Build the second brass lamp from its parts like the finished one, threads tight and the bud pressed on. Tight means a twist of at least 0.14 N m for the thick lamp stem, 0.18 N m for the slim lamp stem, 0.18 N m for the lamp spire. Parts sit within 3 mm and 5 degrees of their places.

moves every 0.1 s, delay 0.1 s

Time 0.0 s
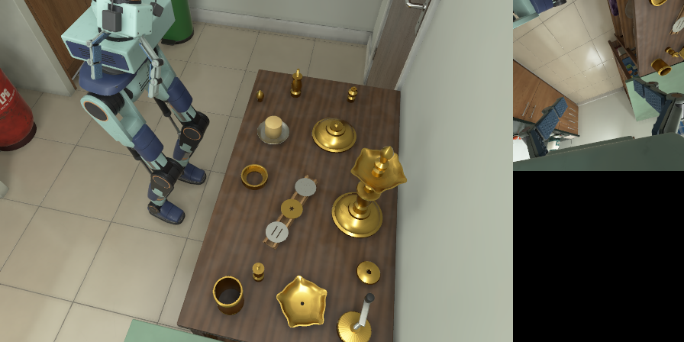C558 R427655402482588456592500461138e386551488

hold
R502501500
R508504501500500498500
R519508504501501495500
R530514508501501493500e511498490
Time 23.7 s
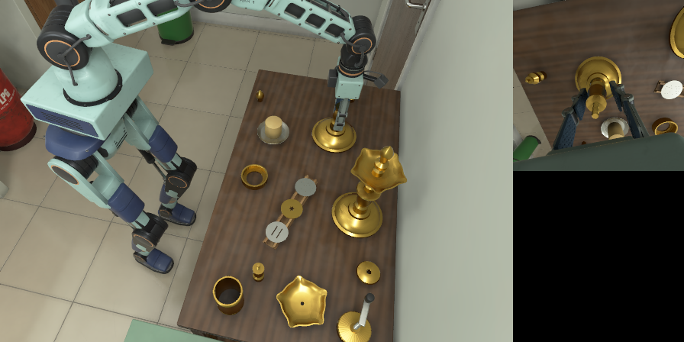C558 R560711430500600501510501401052e480606423

R500500500500447500500
R500500499500447500500
R500500500500447500500
R500500500500448500500
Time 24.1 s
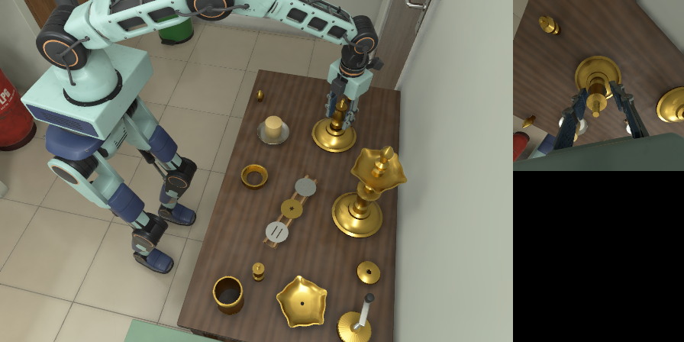C558 R560711430499600501573501432052e480607420

R500500500500448499500
R500500499500448499500
R500499500499448500500
R500500500499448500500
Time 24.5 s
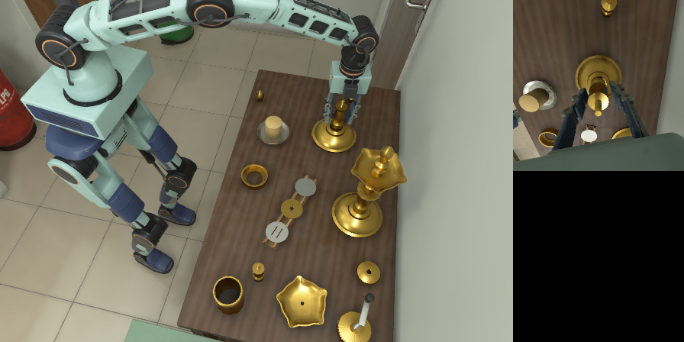C558 R560711430499600501600501505052e480608415

R500500500500447500500
R499500499500449500500
R500500500500458499500
R500500501500469499478
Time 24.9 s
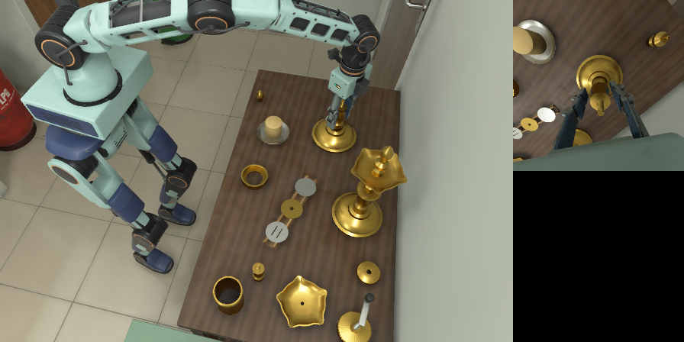C558 R560710429499600499566501575052e480610412

R502500501
R503500501500503500500
R502500501500525500500
R501500499500543500500
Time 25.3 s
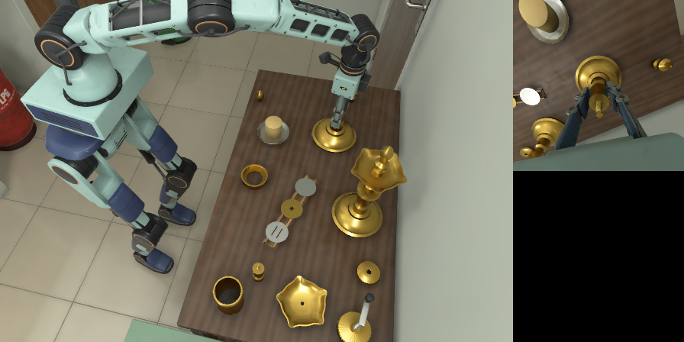C558 R561711431499600500550501587036e481611412

R501500499500551501500
R501501499500551500493
R501501499500551500504
R501501499500551500500
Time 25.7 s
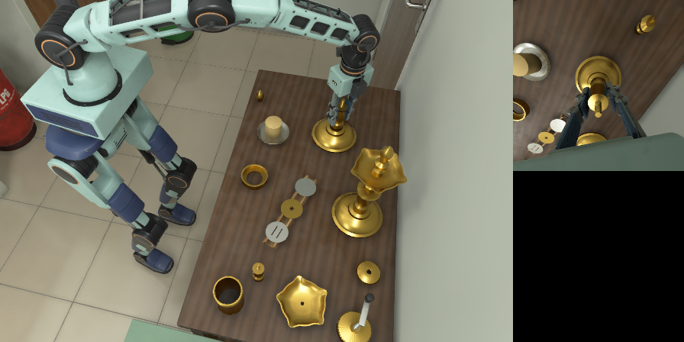C558 R561711430499600500592501539036e481610415

R502501500500551500500
R502501500500551501500
R502501500501552501500
R502501500501552500500
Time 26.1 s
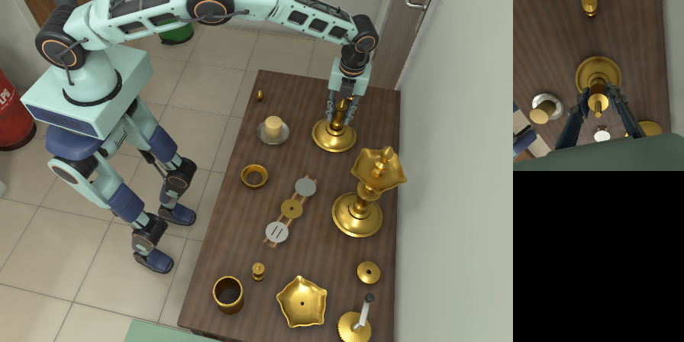C558 R560711430499600501589501454036e480608419

R502501500501552500500
R503501500501552501500
R503501500501552501500
R503501499501550500500
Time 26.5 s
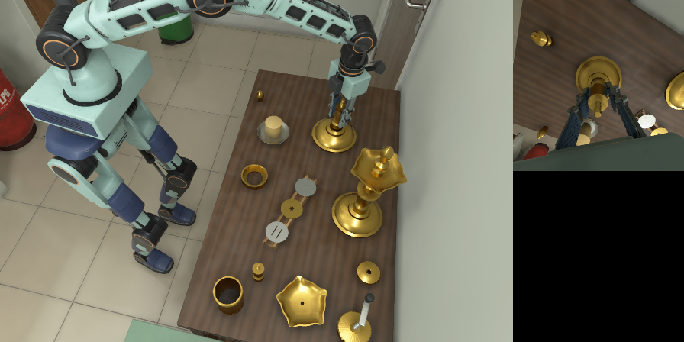C558 R560711430499600501531501405036e480607424

R503501499501551500500
R503501499501552500500
R503501499500551499500
R503501499500552499500
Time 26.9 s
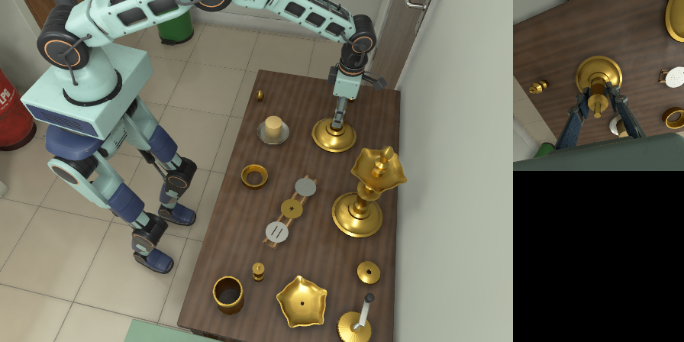C558 R560711430500600501465501406036e480606427

R503501499500550500500
R502501498501551500500
R502501498500552500500
R502501498500552500500
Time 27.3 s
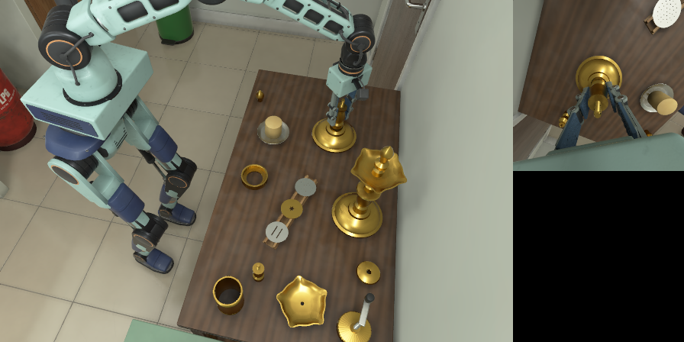C558 R560711431500600501410501457036e480606432

R502501498500552500500
R501502498499551500500
R501502498499552500500
R501502498500551500500
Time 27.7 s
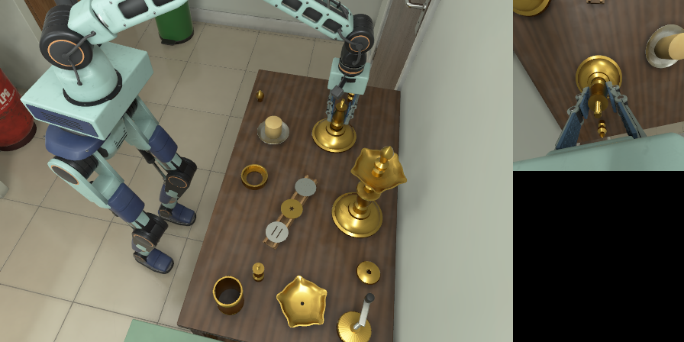C558 R561711431501600500406501534036e480607437

R500502498500550500500
R500502498500548501500
R500502499500531501500
R500502499500511500500
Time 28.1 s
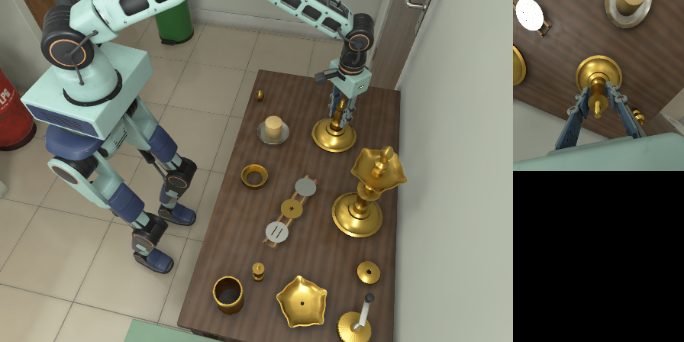C558 R561710430501600499454501589036e480609441

hold
hold
R500502499500478500516
R500502499500455500500
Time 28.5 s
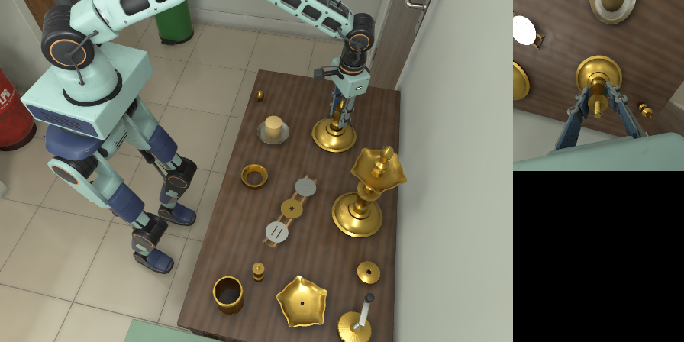C558 R561711430501600499459501591036e480609441

R500501499500448500500
R500499500500447500500
R500499500500446500500
R500499500500447500500
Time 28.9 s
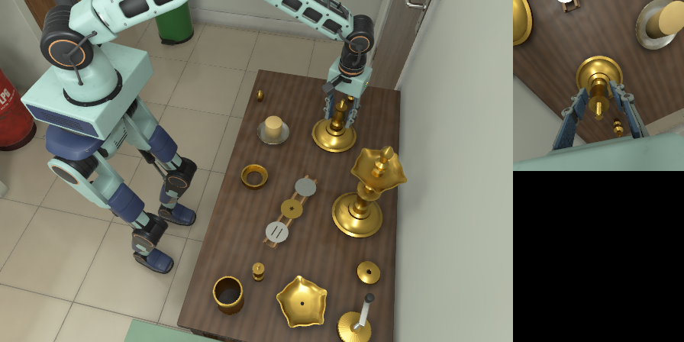C558 R561711430501600499410501544052e480608437

R500500500500448500500
R500500500500448500500
R501500500500447499500
R500500500500447499500
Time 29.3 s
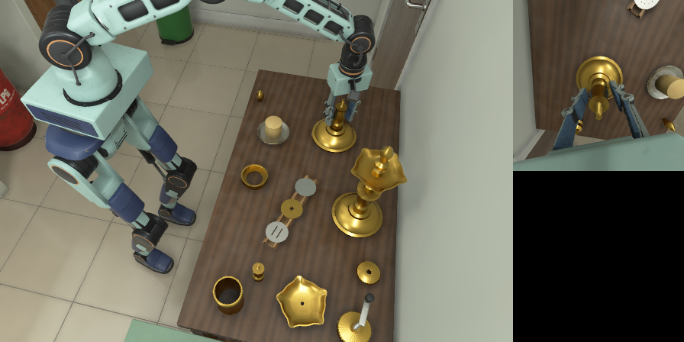C558 R561711430501600500410501456052e480606431

R500500500499447500500
R500499500499448500500
R500500500500447500500
R500500499500447500500
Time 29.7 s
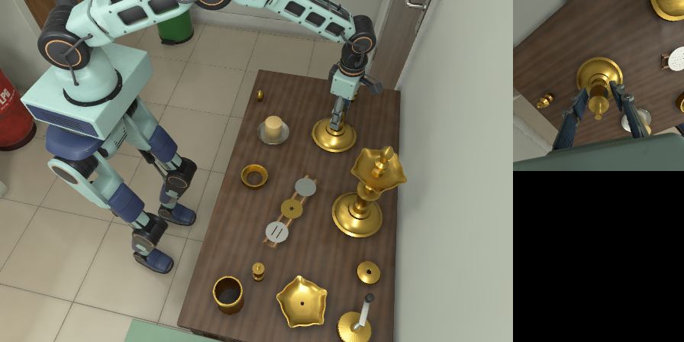C558 R561711430501600500460501408052e480606427

R500500499500448500500
R500500500500447500500
R500500500500448499500
R500500500499448499500
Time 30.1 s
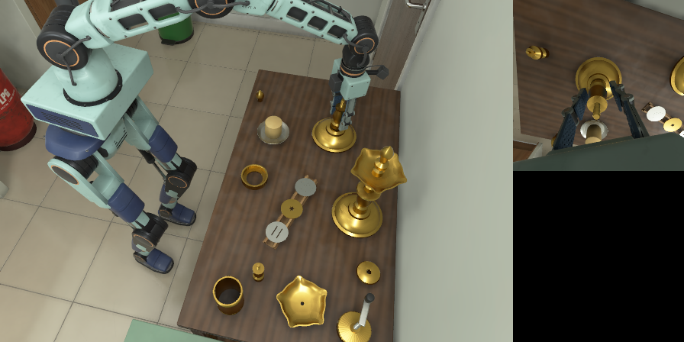C558 R561711430500600501540501408052e480607422

R500500500499447500500
R500500500499447500500
R500500500500448500500
R500500500500447500500
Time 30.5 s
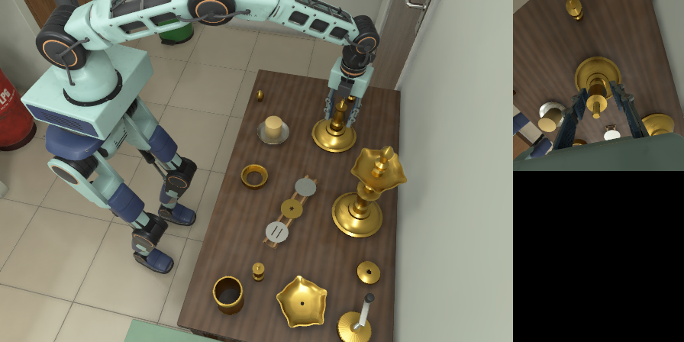C558 R561711430499600500594501465052e481609418

R500500499500448500500
R500500500500447499500
R500500500499447499500
R500500500499449500500
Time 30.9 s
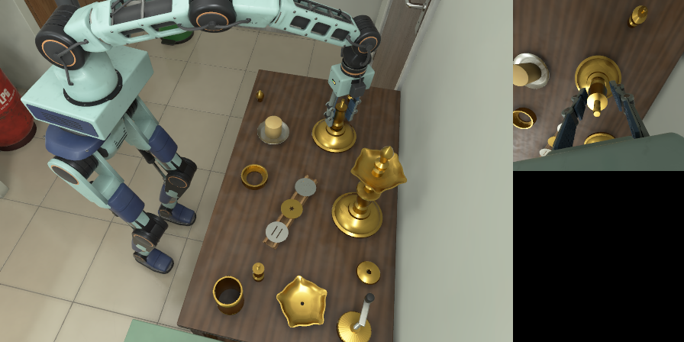C558 R561711430499600500590501544052e481610414

R500500500500457500500
R501500500500469500476
hold
R500500500500503500500
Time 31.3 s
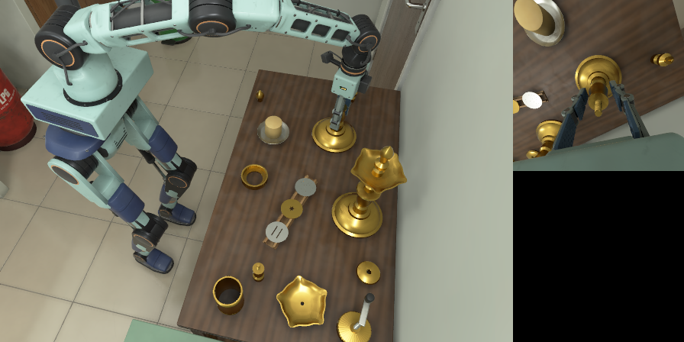C558 R561711430499600499546501589051e481611412

R500500500500524500500
R500500500500542500500
R500500500501550500500
R500500501501550500500
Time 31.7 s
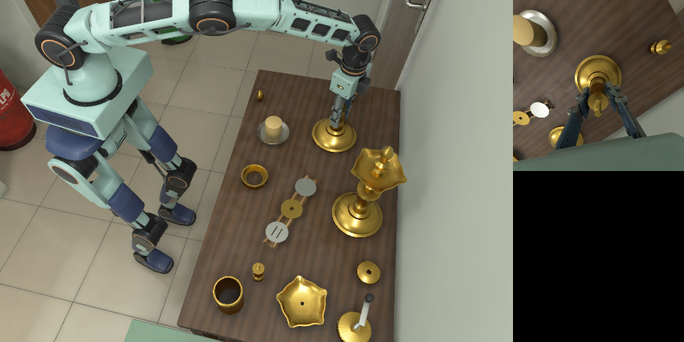C558 R561711430499600499578501563036e481611414

R501500501500551500500
R501500502500551500500
R502500502500551500500
R502500502501550500500
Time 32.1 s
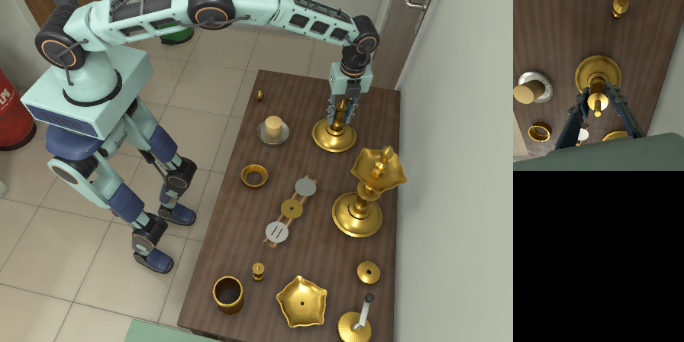C558 R560711430499600500600501490036e481609418

R503500502501551500500
R503500502501550500500
R504500502501550500500
R504500502501550500500
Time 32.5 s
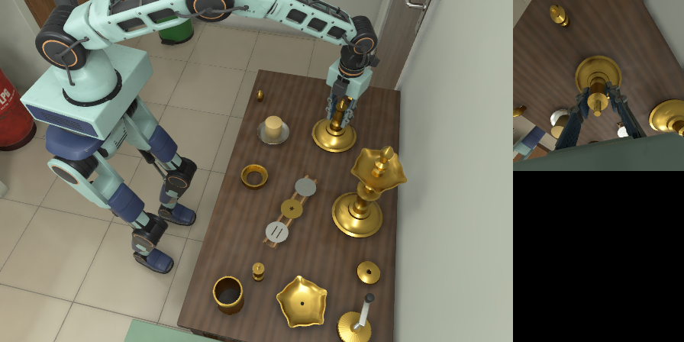C558 R560711430500600501571501430036e480607420

R504500501501551500500
R505501501501550500500
R505501500501550500500
R505501500501551500500
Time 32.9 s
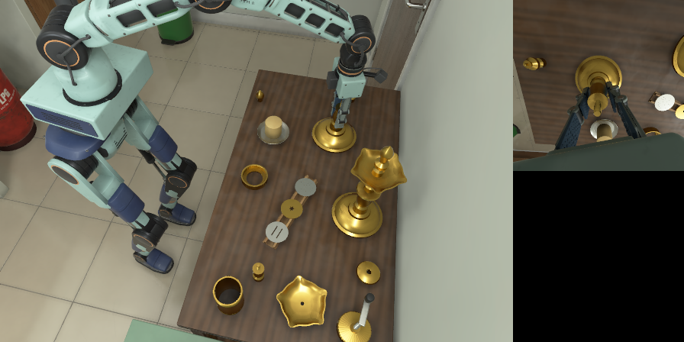C558 R560711430500600500503500400036e480606425

R505501499501551499500
R505501499501550499500
R504501498501550499500
R504501498501551499500
